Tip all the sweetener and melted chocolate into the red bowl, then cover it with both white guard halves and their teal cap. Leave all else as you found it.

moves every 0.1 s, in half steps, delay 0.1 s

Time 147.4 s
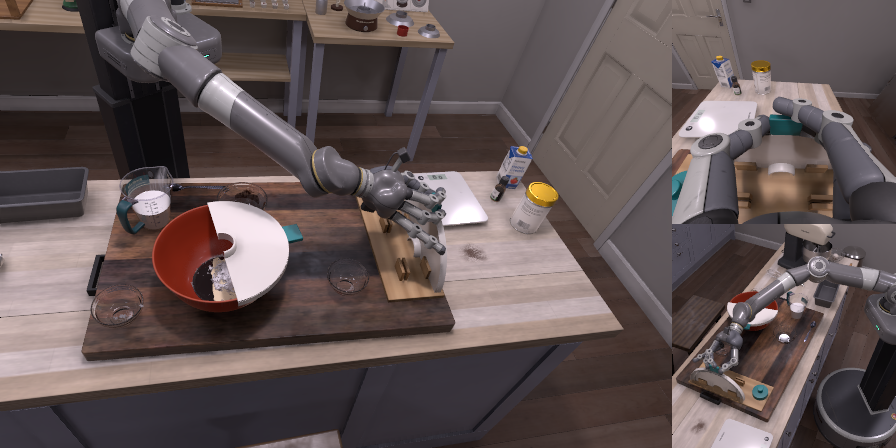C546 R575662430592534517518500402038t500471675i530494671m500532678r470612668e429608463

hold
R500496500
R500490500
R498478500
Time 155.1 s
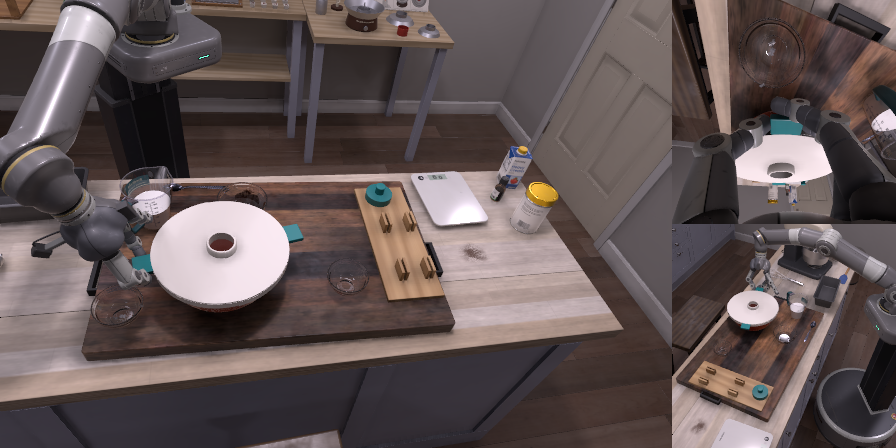C546 R430673379530594516460497592040t500471676i530493671m500534679r470607671e410582463

Rt500497500i500504501m500503500
Rt500496500i500505501m500503500
Rt500487500i500521504m500510499r500508494
Rt500489500i500538506m500509499r500507495
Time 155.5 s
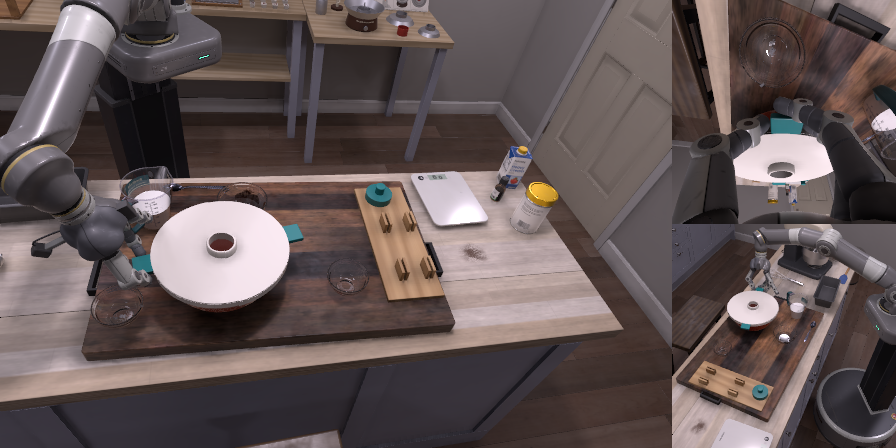C546 R430673379530594516460497592049t500466676i530500672m500539679r470608670e410581463

Rt500493500m500504499r500513490
Rt500499500i500525503m500498499
Ri500512501m500494500r500507495
R500494502r500505496
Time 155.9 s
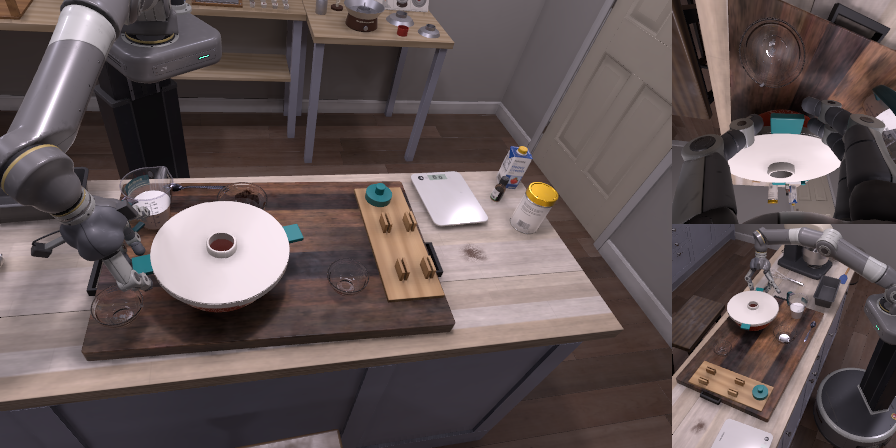C546 R430673379530594516460497592059t500459676i530535677m500541678r470619662e410581463

R501484502r500505495
R503470503i500502500
R509460506500498500500
R524456519498494501500
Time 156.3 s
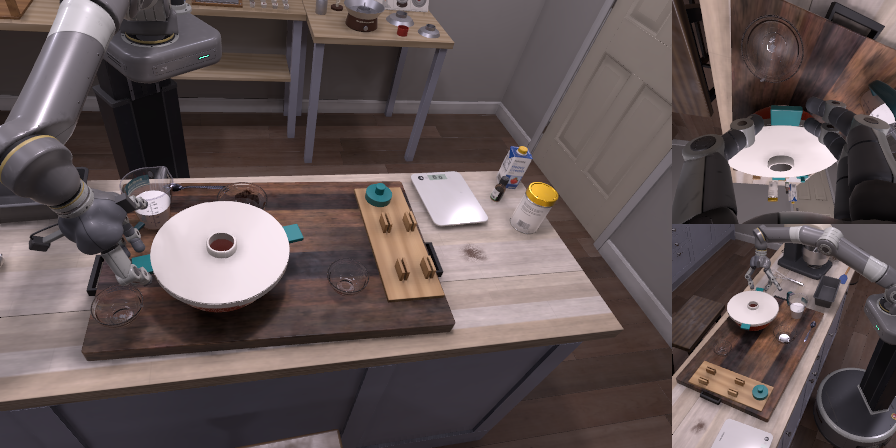C546 R430667380530594516460497591055t500460676i530538678m500538678r470624658e410578465

R540454529498488501500t500504500i500496500m500496500r500501499
R561462544497484503500t500503499i500498500m500497499r500500501
R575474554495480503500t500510498i500492499m500492498r500496504
R589484564493478504500t500502500i500499500m500498500r500500501
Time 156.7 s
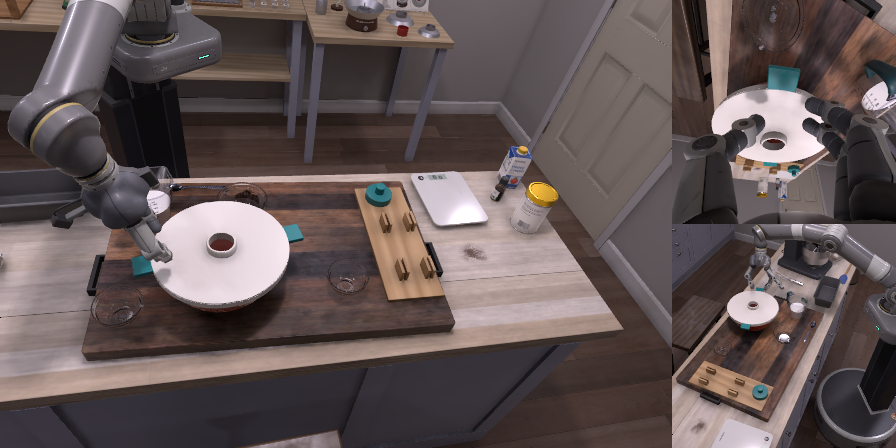C546 R443659389527595516450500586048t500463675i530535678m500534677r470624658e418567473

R594490567495476505500t500509498i500493499m500493499r500496503
R596494570495476505500t500498501i500501501m500502501r500502498
R594498567495476505500m500501501r500503497
R596498570493474504500r500503497e538472545
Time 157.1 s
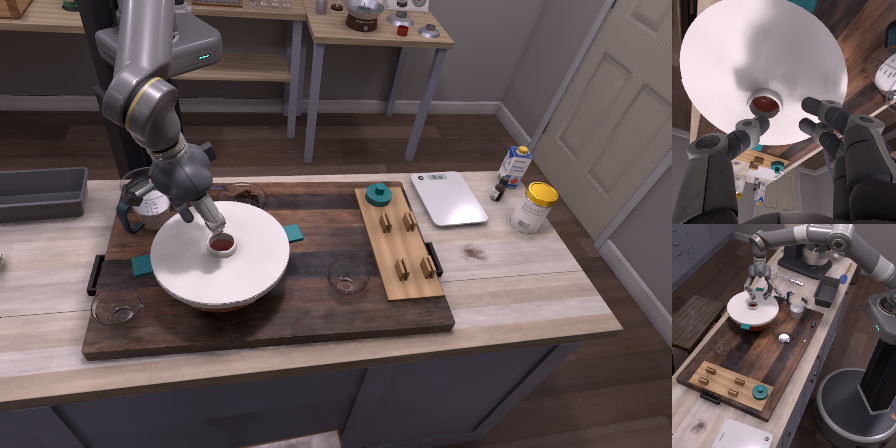C546 R463658404521597516435502576043t500466675i530532678m500532678r470620661e429558484

R596500570493474504500r500505496
R596500570495476505500r500505496
R596504568495476505500r500503497
R596506568493476502500r500503497
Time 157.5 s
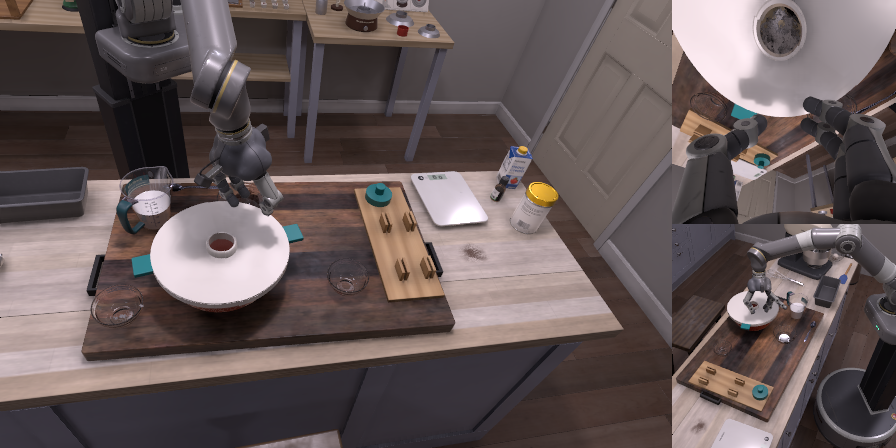C546 R484658420515598514421503562045t500465676i530533678m500533678r470623658e437554494

R594508569493476502500
R594508569493476504500
R596510570493476504500
R596512568493476504500
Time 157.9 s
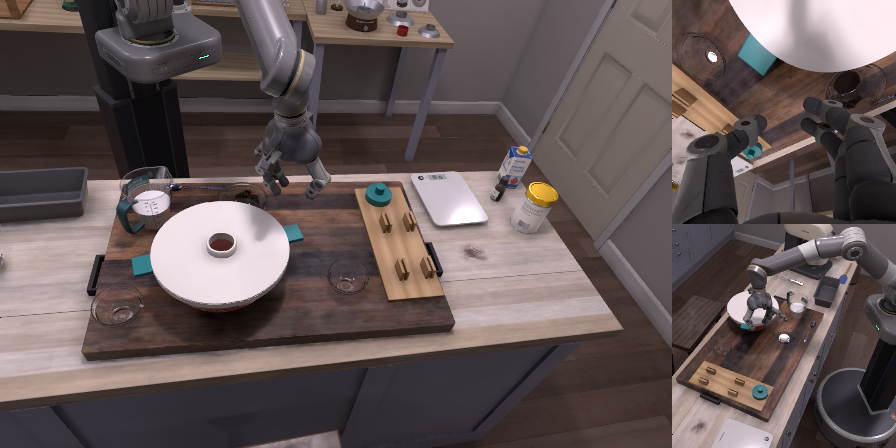C546 R505660435510599511411504546045t500465676i530533678m500533678r470624657e447554503

R594514567493476504500
R594516569495476503500
R594516569493476502500
R594518567493476502500e543528525
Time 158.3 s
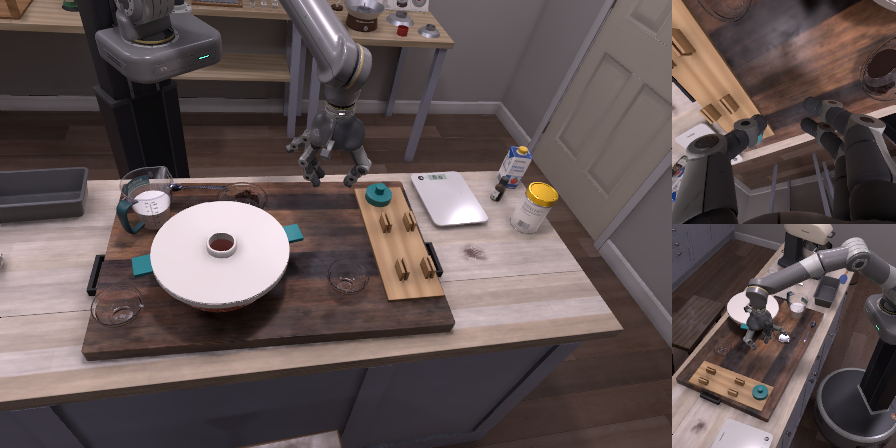C546 R525664450505600507404503528045t500464676i530533678m500533678r470624657e457559510

R594520567493476502500e546536524
R589524564493476504500e547542526
R585524563493478502500e546546528
R573520554496482501500e537544524
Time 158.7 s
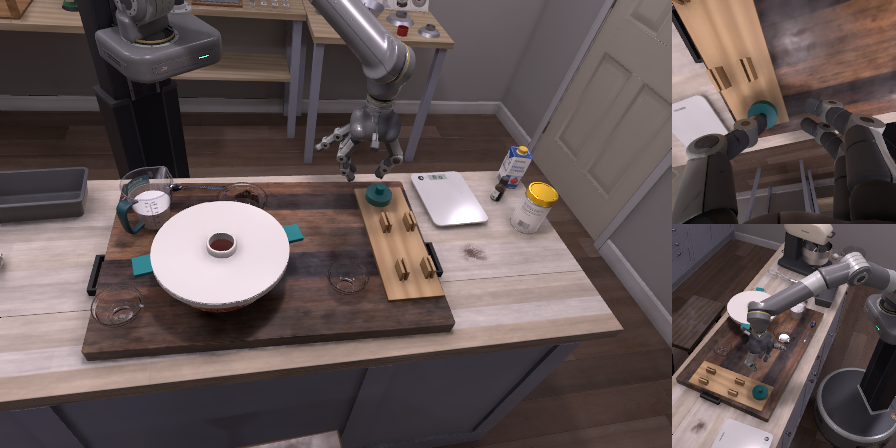C546 R545669465501600503401501510045t500464676i530533678m500533678r470624657e467568516

R556518541496486501500e530538518
R536512528498490501500
R521508516498494500500
R509504506
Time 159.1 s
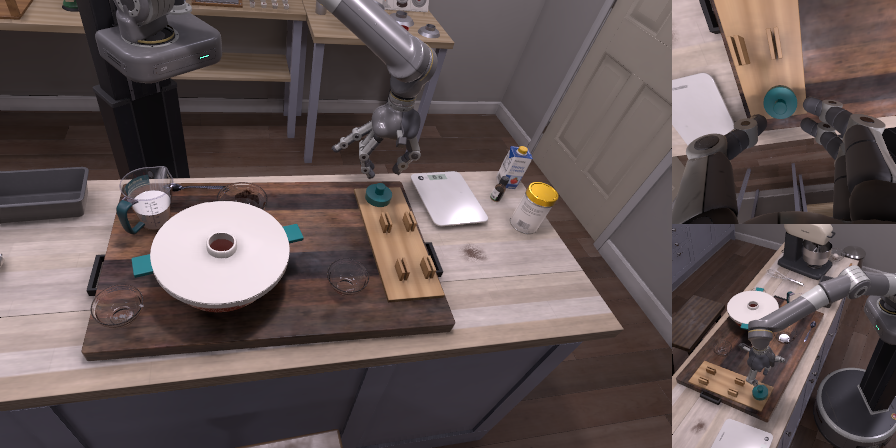C546 R554672472500600500400500502045t500464676i530533678m500533678r470624657e472575519

hold
hold
R500498500
R500500500
R500510500
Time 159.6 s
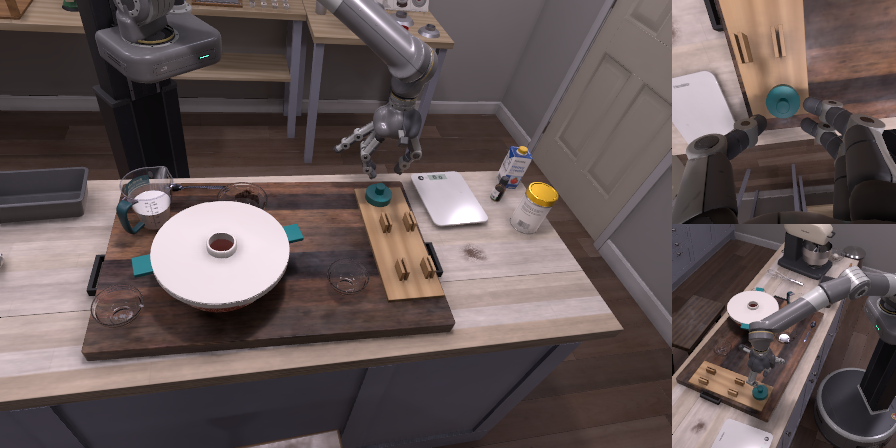C546 R555672472500600500400500502045t500464676i530533678m500533678r470624657e472575519

R500524500
R502544500
R504558499
R502562499
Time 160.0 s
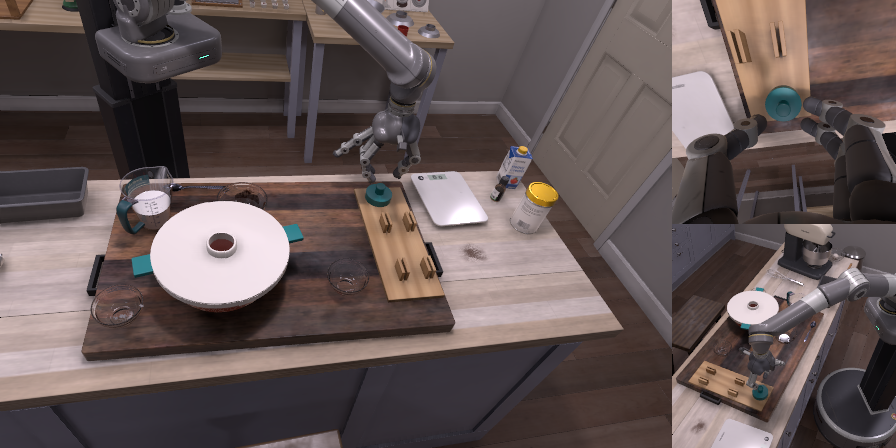C546 R555679472500600500400500502045t500464676i530533678m500533678r470625657e474579519

R500552500500500500500
R500534502
R500516500
R500506500
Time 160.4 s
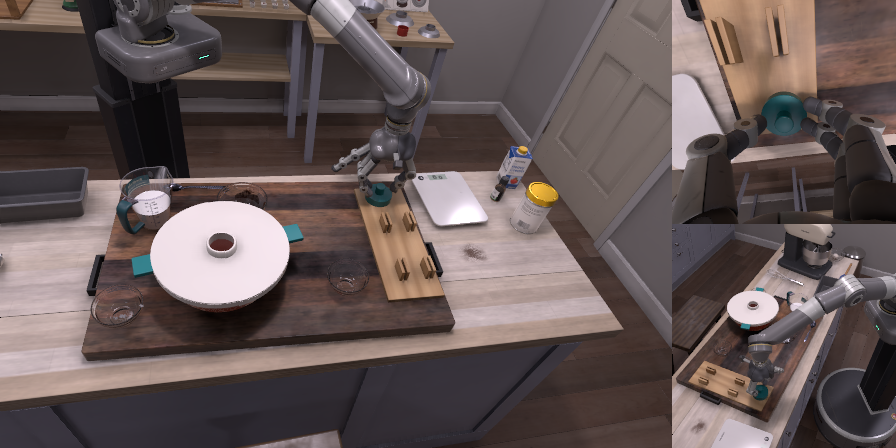C546 R555689472500600500400500502045t500464676i530533678m500533678r470625657e476584518

hold
R500500500
Rt500504500i500496500m500495500
Ri500495500
Rt500504500i500495500m500495500
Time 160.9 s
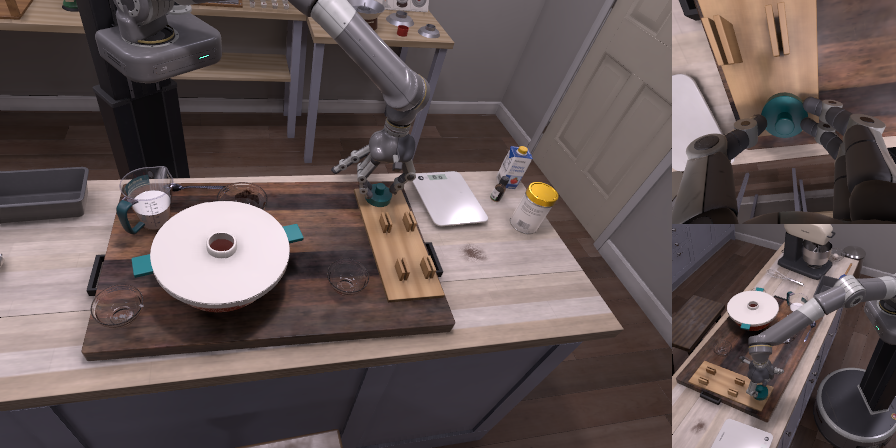C546 R555689472500600500400500502042t500466676i530532678m500531678r470625657e476584518

Rt500504500i500495500m500495500
Rt500504500i500495500m500495500
Rt500504500i500495500m500495500
Rt500504500i500495500m500495500
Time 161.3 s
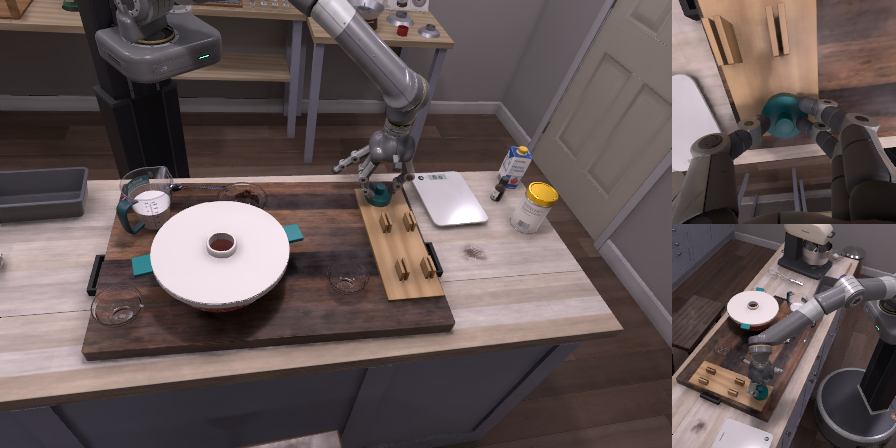C546 R555689472500600500400500502032t500470676i530526678m500525678r470625657e476584518

Rt500504500i500495500m500495500
Rt500504500i500495500m500495500
Rt500504500i500495500m500494500
Rt500499500i500495500m500499499
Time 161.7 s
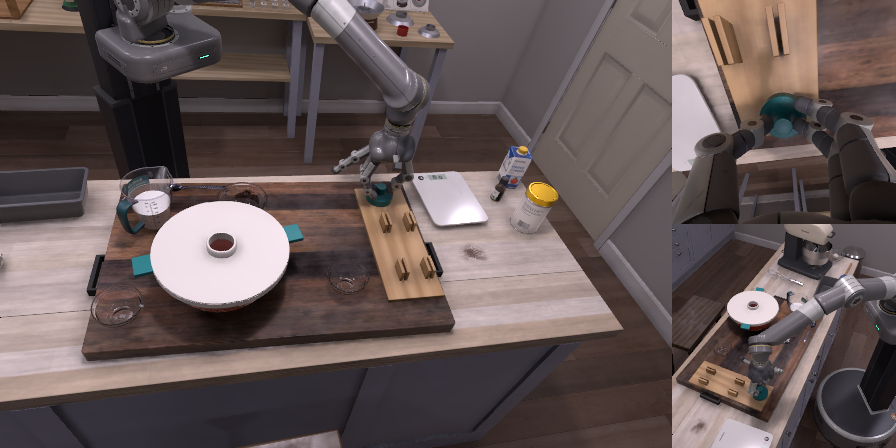C546 R555689472500600500400500502024t500474676i530520678m500521679r470625657e476584518

Ri500495500m500500499
Ri500495500
Ri500495500
Ri500495500
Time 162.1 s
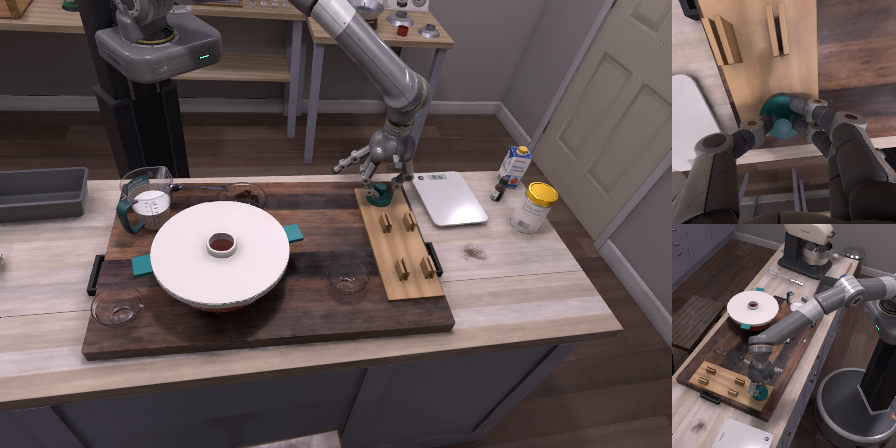C546 R555689472500600500400500502025t500473676i530514678m500521678r470625657e476584518

Ri500495500
Ri500495500
Rt500503499i500498499m500497499r500499501
Rt500509497i500495497m500493498r500494505
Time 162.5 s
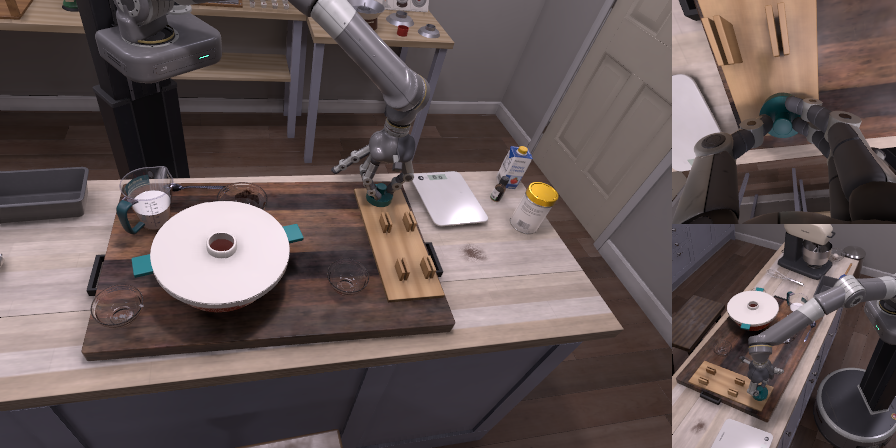C546 R555689472500600500400500502025t500473676i530509678m500521678r470625657e476584518

Rt500514495i500492495m500489496r500493506
Rt500514496i500492496m500488496r500492506
Rt500512497r500492506
Rt500510497m500487496r500492506
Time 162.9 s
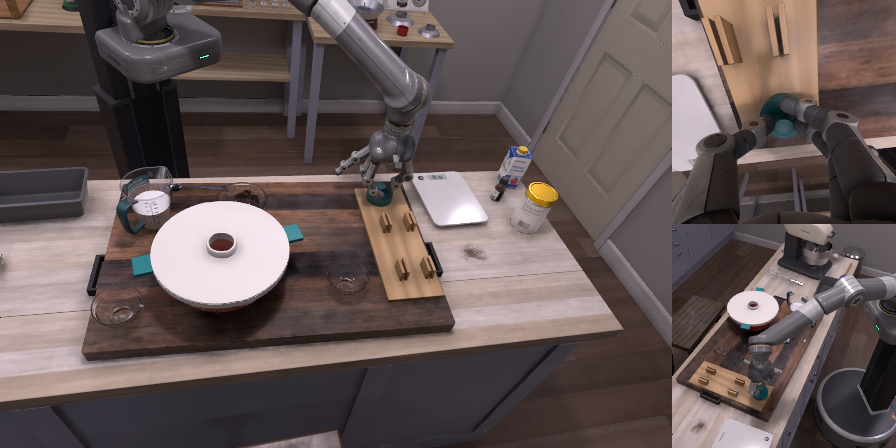C546 R555689472500600500400500502020t500477674i530501674m500521678r470617663e476584518

Rt500510497m500485495r500492505
Ri500499500r500492505
Rr500492505
R500494500r500492505
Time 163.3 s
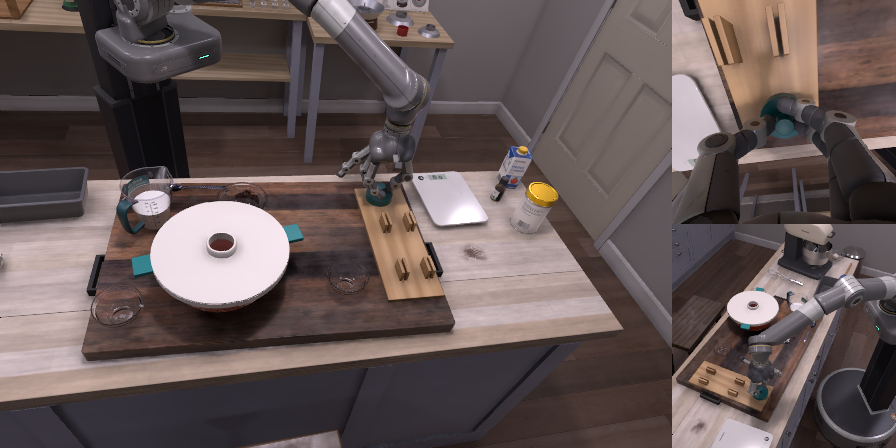C546 R555689472500600500400500502020t500478675i530499673m500521678r470607670e476584518

R496486499r500492505
R490476491m500484495r500493504
R480466482
R464452470
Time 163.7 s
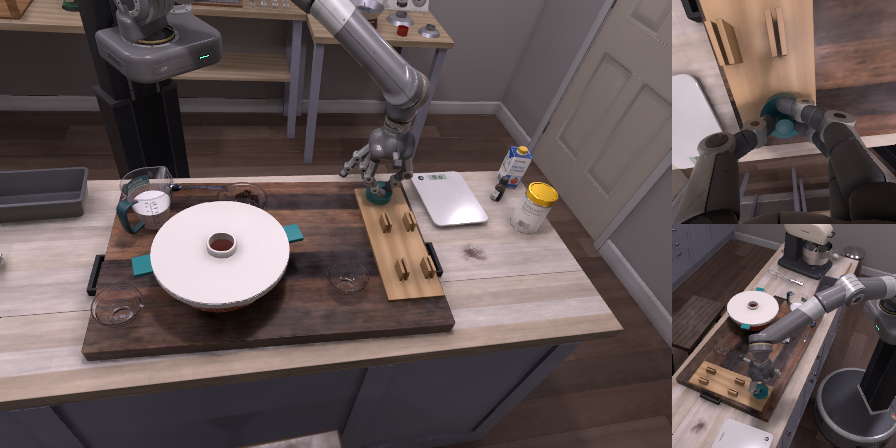C546 R554686471500600500400500502020t500478675i530499673m500521678r470598675e474580518

R451446459
R435446446
R423450437
R418452432
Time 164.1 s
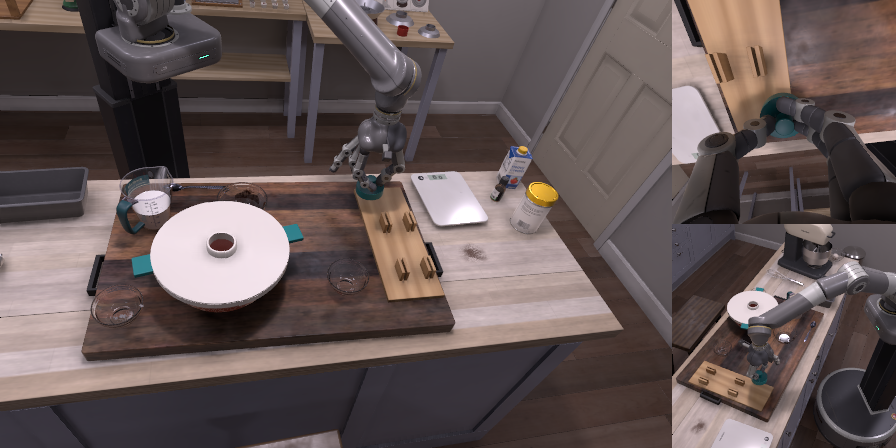C546 R542674461500600500400500502020t500478675i530499673m500521678r470597676e466568514

R416454431
R417458429e452464469
R415460429
R413462428
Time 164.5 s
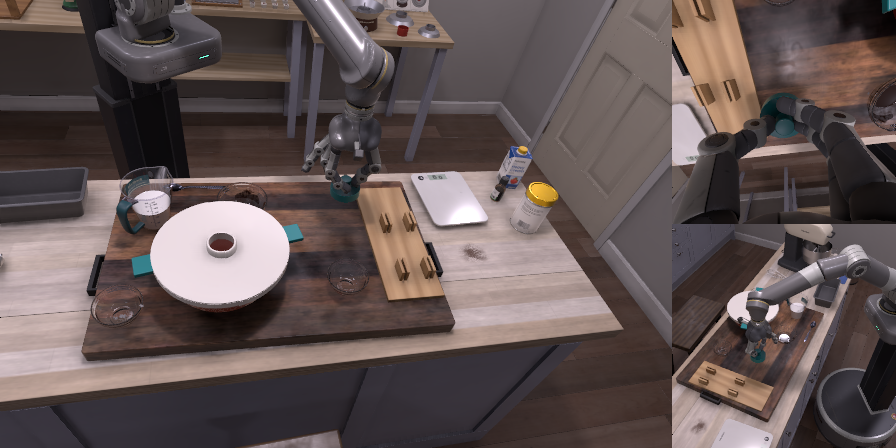C546 R524665445501600500400501502020t500478675i530499673m500521678r470597676e456559508

R413464428
R415466429
R413470426
R413472426
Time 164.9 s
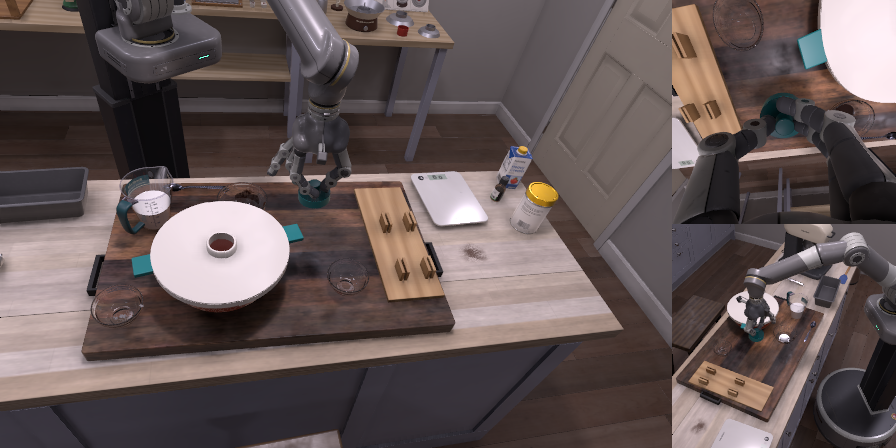C546 R505657429500600500400500502020t500478675i530499673m500521678r470597676e447555502

R411474426
R411476426
R411480428
R415484429
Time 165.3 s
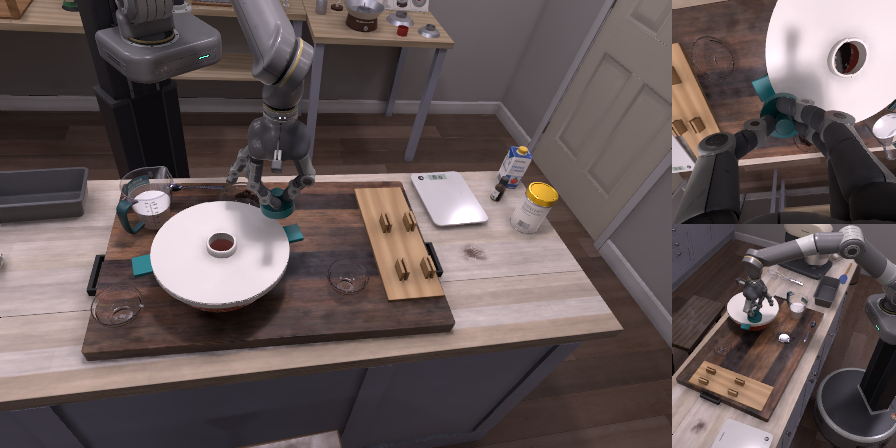C546 R485651412500600500400500502020t500478675i530499673m500521678r470597676e439555494

R418488432
R430492441
R444496453
R462498470
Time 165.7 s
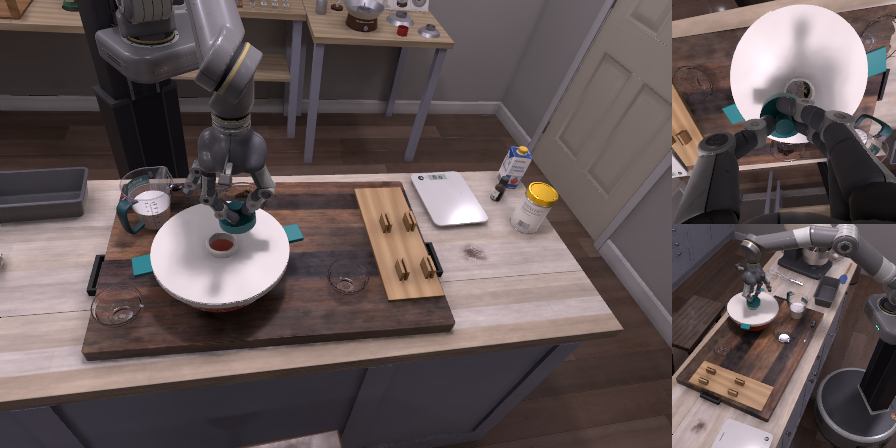C546 R469649398500600501400500502020t500478675i530499673m500521678r470597676e433558487

R478498482i500499500m500483494r500499500
R491500494
hold
Rr500498500
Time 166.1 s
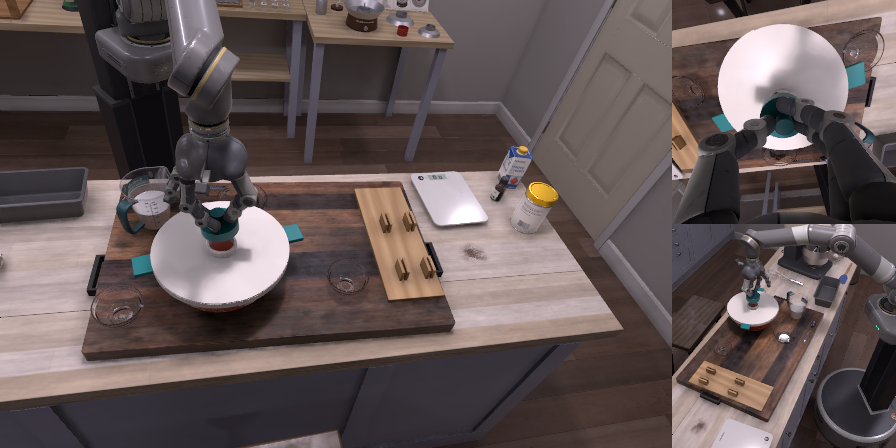C546 R464649395500600500400500502020t500478675i530498673m500521678r470596676e432559485

hold
R500500500
R500506500
R500514500
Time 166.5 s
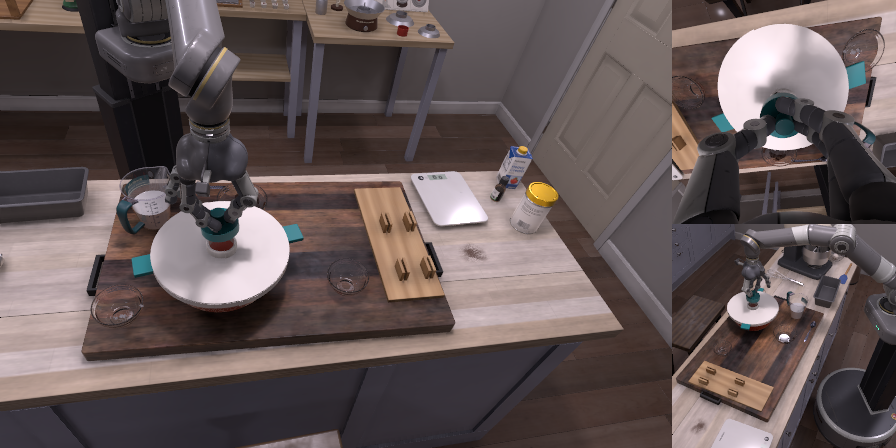C546 R464649395500600500400500502020t500478675i530498673m500521678r470594676e432559485

R500524500e495504495
R500534500
R500536500
R500532500
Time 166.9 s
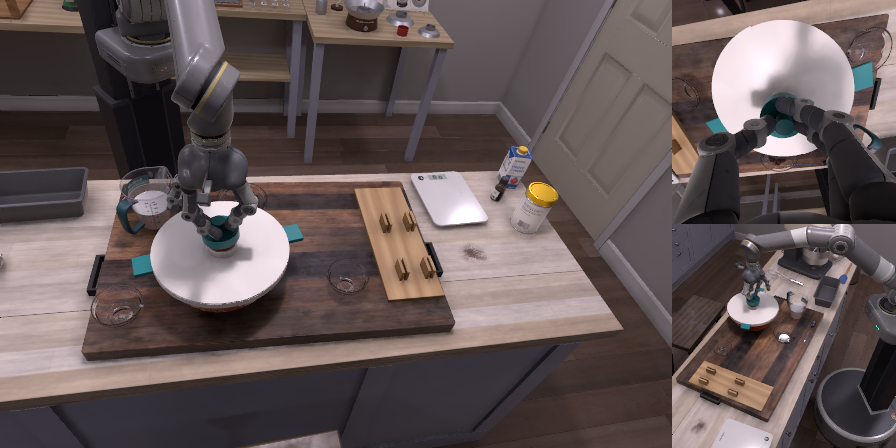C546 R465656395500600500400500502020t500478675i530498673m500521678r470594676e432561484

R500526500
R500522502
R500518500
R500514500
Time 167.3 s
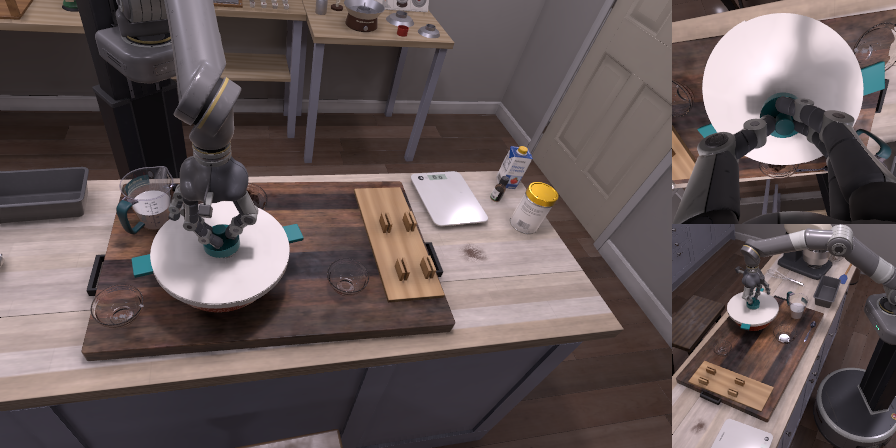C546 R465661395500600500400500502020t500478675i530498673m500521678r470594676e433562483

R500510500
R500506500
hold
hold
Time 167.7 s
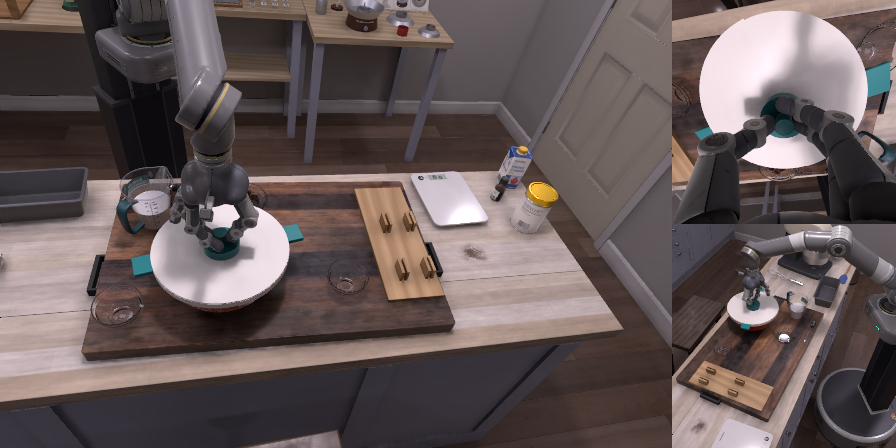C546 R465663395500600500400500502020t500477675i530498673m500521678r470594676e433563483

hold
Rt500505498m500491497
Rt500501500m500499500
Rt500499500i500502500m500501500
Rt500498500i500503500m500503500
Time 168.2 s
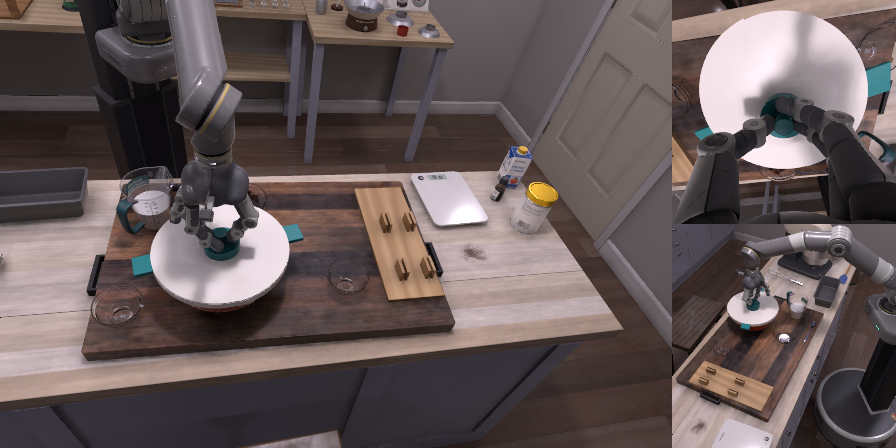C546 R465663395500600500400500502022t500476675i530498673m500522678r470594676e433563483

Rt500496500i500505501m500504500
Rt500491500i500515502m500508500r500509496
Rt500490500i500522503r500519490
Rt500494500i500523503m500504500r500518490
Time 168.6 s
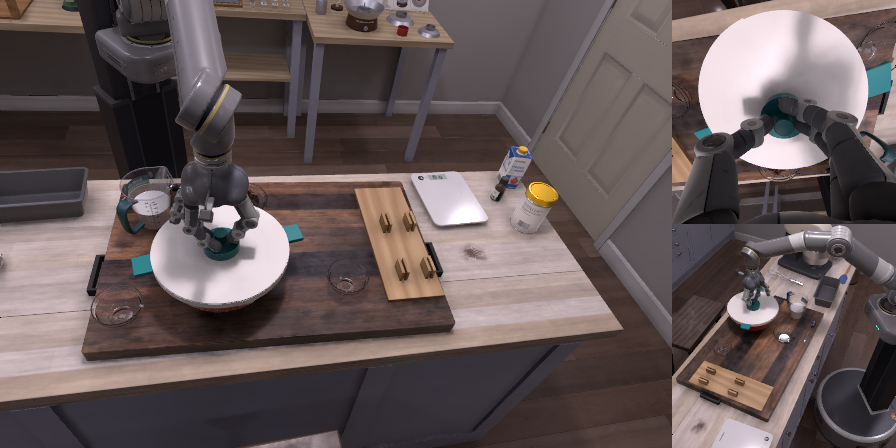C546 R465663395500600500400500502033t500471676i530508675m500527678r470598674e433563483

Rt500500501i500517503r500516490
Rr500513491
R500498500t500494500i500513501m500508500r500511492
R500492500t500485500i500518501m500516500
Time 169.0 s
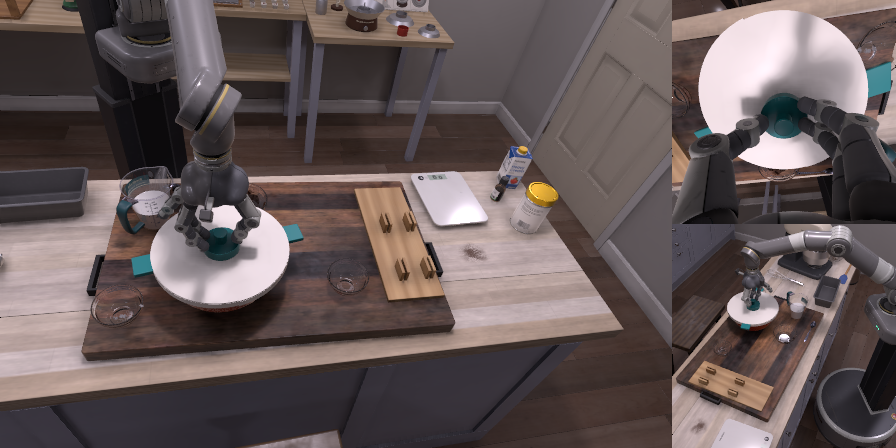C546 R465663395500600500400500502039t500468676i530528678m500530678r470620661e433563483

R500482502i500516500r500503497
R497470503
R495458511
R491446520r500504496
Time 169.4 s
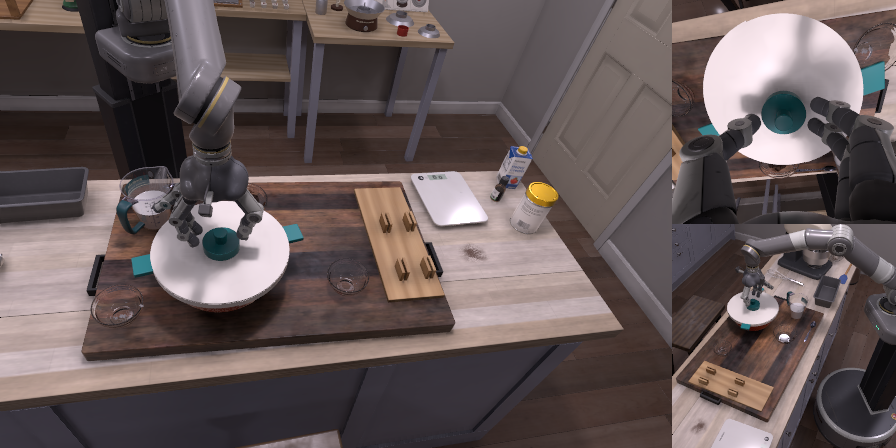C546 R464658395500600500400500502067t500454676i530544678m500545678r470622660e432559485

R483436533i500501500
R478432546
R474432555
R470434561
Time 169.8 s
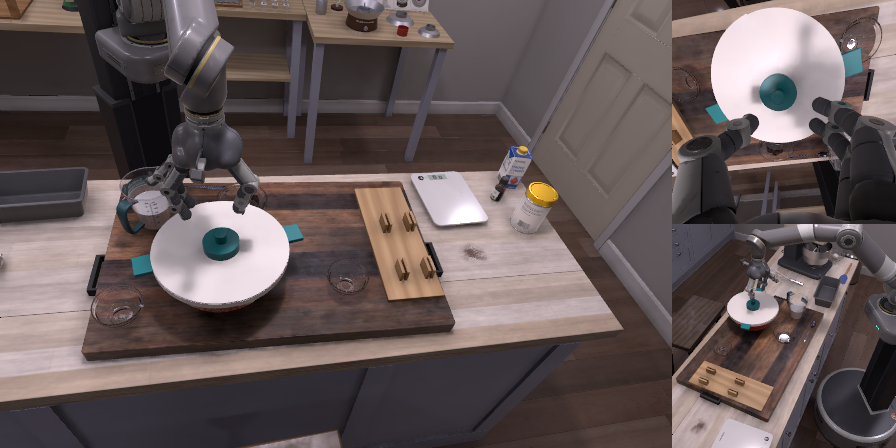C546 R460644403500600500400500502069t500453676i530545678m500545678r470622660e427547495

R471442559
R475454549
R483468535
R491480520
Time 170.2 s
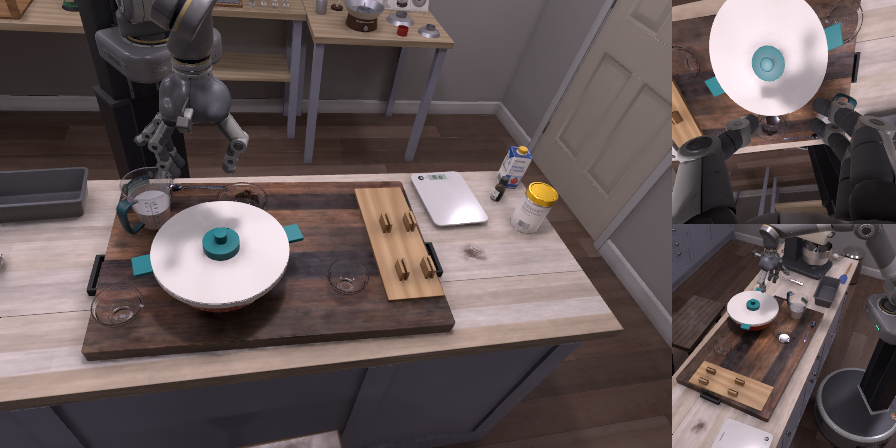C546 R454632415500600499400500502069t500453676i530545678m500546678r470622660e422537506

R495490511
hold
hold
hold
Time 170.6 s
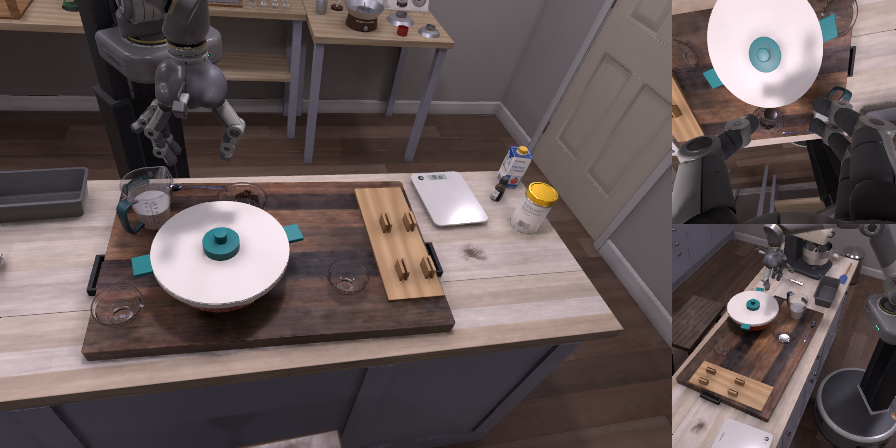C546 R453630417500600500400500502069t500453676i530545678m500546678r470622660e421536507

hold
hold
hold
hold
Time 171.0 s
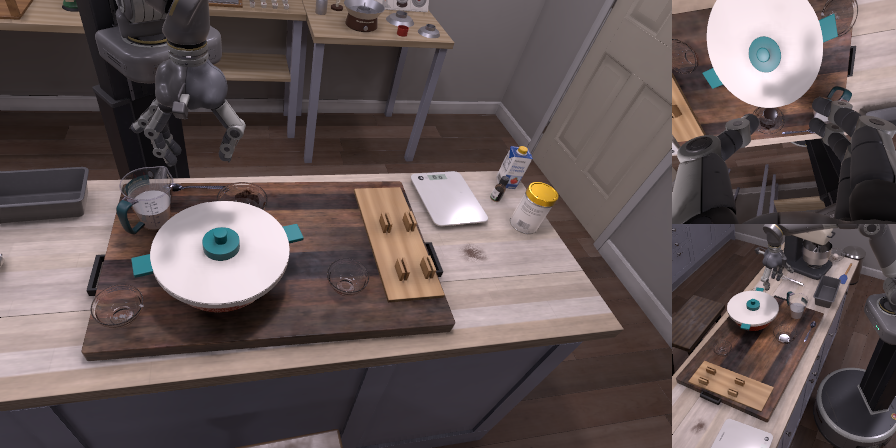C546 R453630417500600500400500502069t500453676i530545678m500546678r470622660e421536507

hold
hold
hold
hold
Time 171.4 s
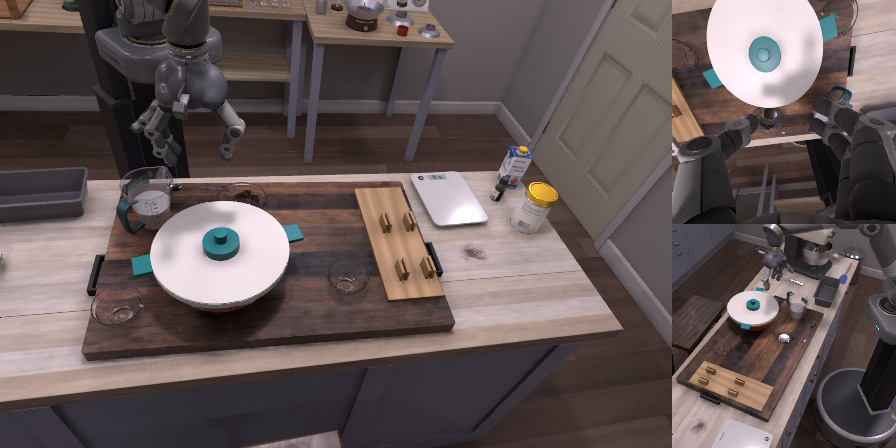C546 R453630417500600500400500502069t500453676i530545678m500546678r470622660e421536507

done
